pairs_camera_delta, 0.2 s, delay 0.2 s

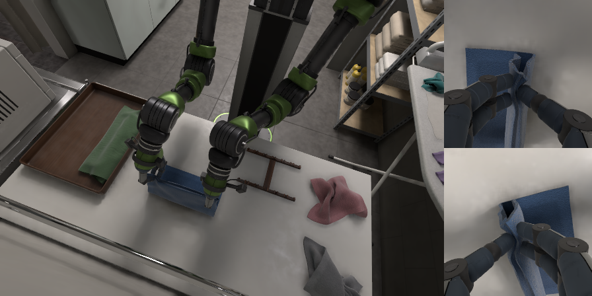R -217 86 694, -13 54 83, 48 -70 53, 2, tips 0 -12 145, 12 6 147, -12 7 147. L -30 153 677, -11 55 83, -32 77 -55, 3, tips 0 8 145, 12 -12 147, -12 -12 147. Base. Camera 1628, 9 -48 -87

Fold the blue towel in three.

R: position x=+7 y=-12 z=+34 rotation rx=-11.6 ry=-6.0 rz=+2.4 grip=-2 thumb thumb_x=+0 thumb_y=+16 thumb_z=-6 index index_x=+0 index_y=-13 index_z=-6 middle middle_x=+0 middle_y=-14 middle_z=-6 | L: position x=+7 y=-11 z=+32 rotation rx=-12.6 ry=-4.5 rz=+0.9 grip=-3 thumb thumb_x=+0 thumb_y=-16 thumb_z=-8 index index_x=+0 index_y=+14 index_z=-6 middle middle_x=+0 middle_y=+14 middle_z=-6 | base forward=+0 left=+0 turn_left=+0.0
